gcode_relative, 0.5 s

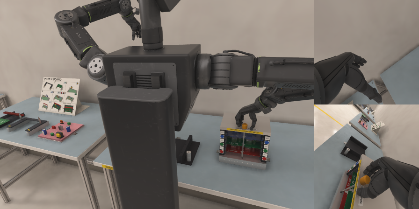R 323 -289 1064, 2 4 -100, 34 94 4, 39, tips 12 11 104, 18 62 106, 3 63 106, -11 63 102, -23 64 92. L 544 299 1438, 0 0 -100, -100 0 0, 81, tips 13 10 103, 18 -89 104, 3 -89 105, -11 -90 102, -24 -88 86. Base. Camera -557 -259 1559, 84 36 -40, 36 -93 -9

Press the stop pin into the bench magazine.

T1 G91 G1 X-5.3 Y-14.1 Z51.1 A0.0 B0.0 C0.0 S34.2
T1 M100 (thumb) 0.3 5.1 0.0
